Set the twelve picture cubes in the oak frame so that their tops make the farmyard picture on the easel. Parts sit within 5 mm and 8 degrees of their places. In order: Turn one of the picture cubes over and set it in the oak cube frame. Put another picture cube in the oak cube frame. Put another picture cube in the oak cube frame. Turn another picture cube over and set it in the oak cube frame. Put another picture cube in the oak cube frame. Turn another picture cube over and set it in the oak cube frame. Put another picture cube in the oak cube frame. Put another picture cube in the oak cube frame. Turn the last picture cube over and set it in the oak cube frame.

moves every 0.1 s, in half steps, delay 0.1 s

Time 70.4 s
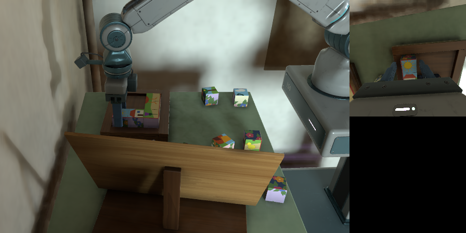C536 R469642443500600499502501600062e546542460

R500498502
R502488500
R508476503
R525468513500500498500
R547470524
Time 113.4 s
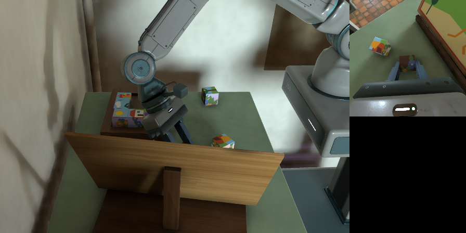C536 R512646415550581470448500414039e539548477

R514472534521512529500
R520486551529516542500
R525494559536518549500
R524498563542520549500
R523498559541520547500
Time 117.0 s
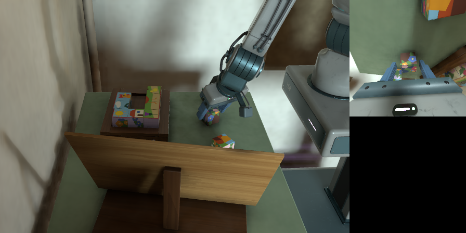C536 R529647460480591537412500452062e581516447

R498500502466500482500
R500502502468500482500
R500502502468500482500
R500500502466500482500
R500500502466500480500
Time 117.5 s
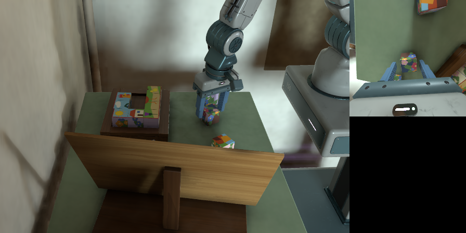C536 R529647460497600506412500452062e574513472

R500502502464500480500
R502504502462500479500
R502502502457500477500
R502502500449498472500
R502502500447500469500
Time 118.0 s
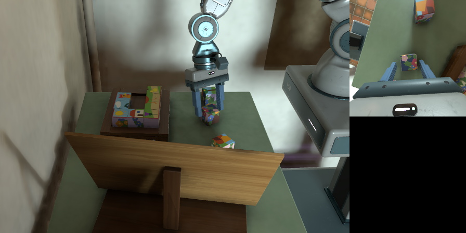C536 R529647460516594470412500452062e567519498

R502502500447500469500
R502502500457500477500
R500502502471500486500
R500500498487500492500
hold
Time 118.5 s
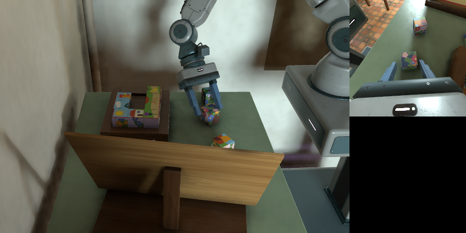C536 R529647460533571439412499452062e559537524

R502502500
hold
hold
hold
R500500500500500500460
R500500500500500500460
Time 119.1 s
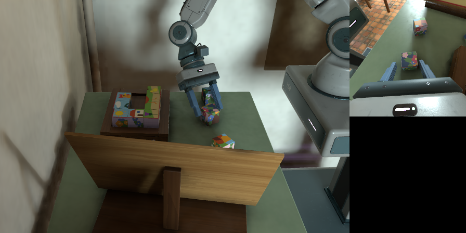C536 R529647460534571438413500452062e558538525

R500500500500500500460
R500500500500500500490
R500498500500500500490
R500488500500500500490
R500476500502502500500
R498468500509508505500
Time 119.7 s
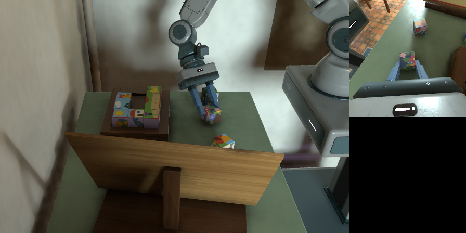C536 R529646460534571438413500452039e559537525

R494466499519514510500
R492476497533524514500
R488490499544532517500
R486496498548532516500
R488498499547530514500
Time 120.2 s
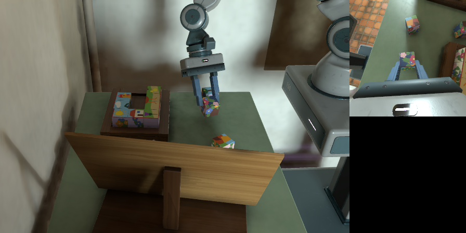C536 R527640460516587453405500468039e569521512

R488498499543528509500
R490496497539526507500
R490498497538526505500
R492498499538526503500
R490498499540526499500
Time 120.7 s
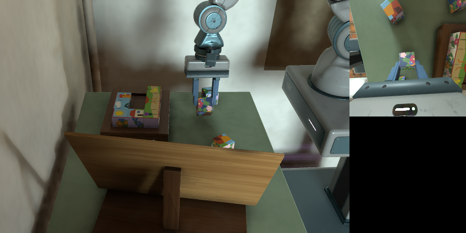C536 R524640459501599488400500494039e575512485

R490500499543528497500
R488502499547532494500
R486500498554536490500
R484500500558540485500
R486502500559540481500e439578408
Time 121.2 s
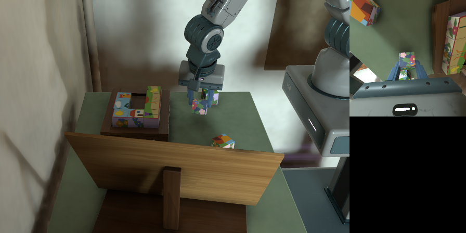C536 R521639459507595530403500523039e571517463

R488508501551536478500
R492514497541530481500
R494524499526518487500
R498530502513508492500
R500524502504504497500
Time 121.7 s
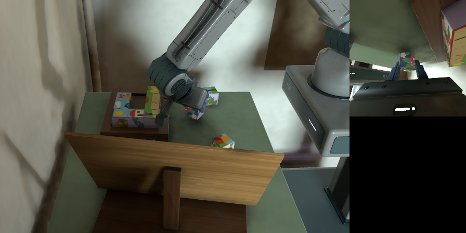C536 R518642459534572560413500550039e557537445

R500516502
hold
hold
hold
R500500500500500500523
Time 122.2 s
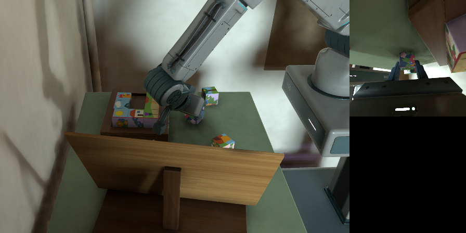C536 R518646459536571561414500552039e554540444

hold
hold
hold
R500494500498498502500
R500484500496492501500
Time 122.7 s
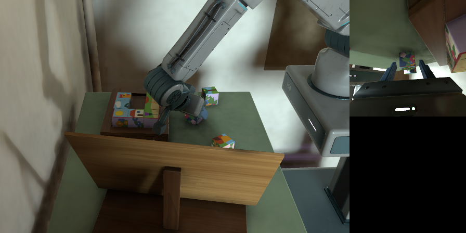C536 R518646459536571561414500552062e554540444

R502468500489478505500
R502450500481458508500
R502450500473440509500
R500472500465428508500
R498490502461422503500
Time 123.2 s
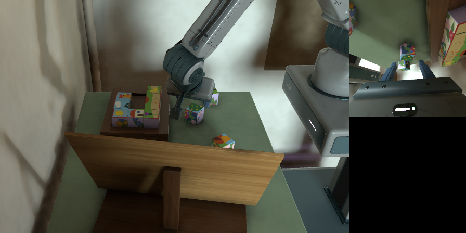C536 R518637459514581557403501523062e566525449

R500496500460420497500
R500500500461420491500
R500500500465422486500
R500506500470426482500
R500518502472430478500
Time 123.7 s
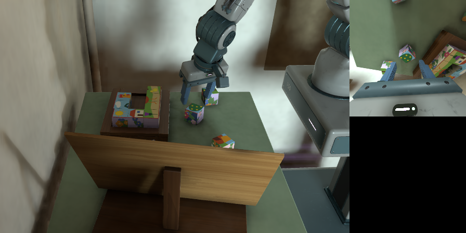C536 R518636459488597523413501451062e578511469

R500532502477440477500
R498544500484454482500
R498544500491470489500
R500532500495486493500
R502516502
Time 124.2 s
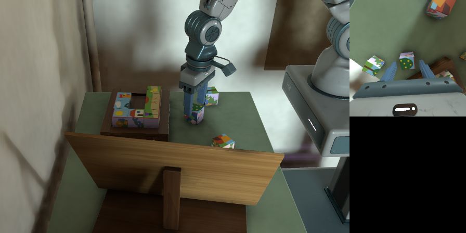C536 R518644459499600501447500415062e568516484

hold
hold
hold
R500500500500500500460
R500500500500500500460
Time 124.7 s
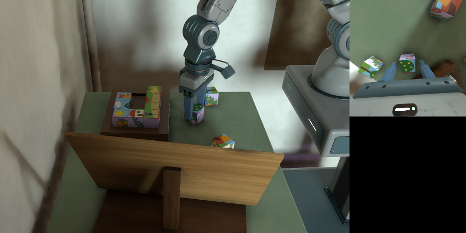C536 R518646459500600500448500414062e566518485

R500500500500500500460
R500500500500500500490
R500494500500500500490
R500482500500500500490
R492458503500506500500
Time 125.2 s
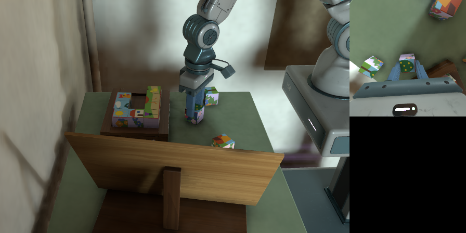C536 R518645459500600500448500414039e566517485

R475432509500516500500
R443426519500534500500
R408442531500558500500
R378468541500576500500
R363488548500584500500
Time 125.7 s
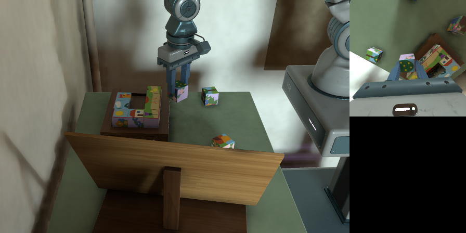C536 R502630464500600500423500437039e570515486

R365498546500582500500
R378500542500576502500
R408500531500558502500
R447500518500534502500
R477500507500516502500
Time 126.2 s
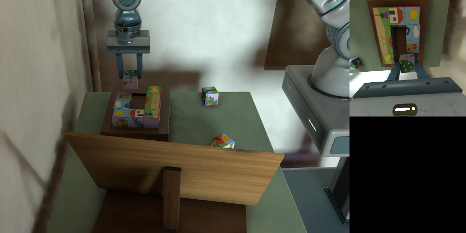C536 R471629475501600500400501498039e551531485

hold
R498500500
hold
R500500500
R500502500
R498508502
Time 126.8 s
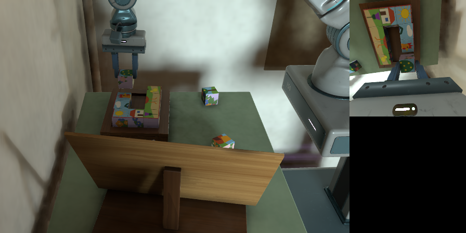C536 R470629475500600500400500502039e549533485

R496514501500500498500
R498518500
R500522498
R500526496
R499524494
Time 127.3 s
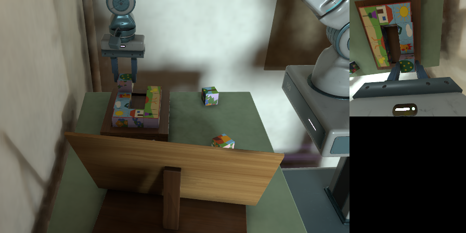C536 R469633475501600500400501502039e547535485

R500520496
R500518498
R498520498
R496518498
R494512497
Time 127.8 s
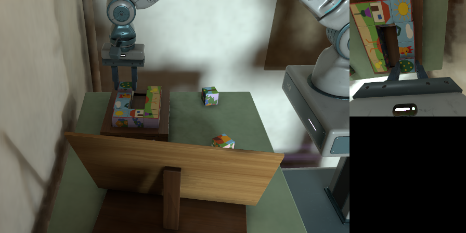C536 R469639474501600500400501502039e545538485

R494506499
R496504500
hold
hold
hold
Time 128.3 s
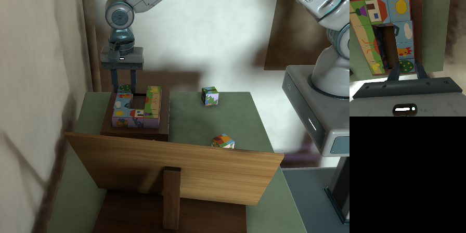C536 R469641474502600500400502502039e544540484

R500500500500500500500
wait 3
R500500500500500500523
hold
hold
R500500500
R500496500
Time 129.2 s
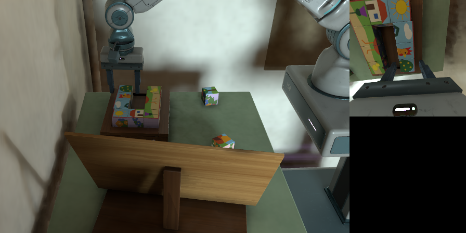C536 R469641474502600500400502502062e544540484

R500484500500500502500
R508470501500506502500
R532456504500520502500
R564458506498538502500
R601474512498560502500
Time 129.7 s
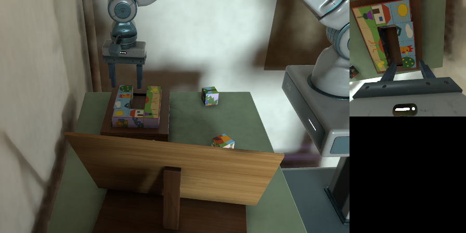C536 R471635474501600500400501509062e548534484

R629492516500576500500
R643498517500584498500
R647500518500588500500
R645502518500588500500
R635508515498580498500
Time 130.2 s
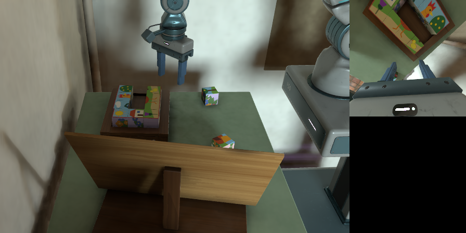C536 R505632479499600500430499571062e572514481

R609522513498564498500
R575532511500546498500
R538528505500524498500
R514518502
R504508500
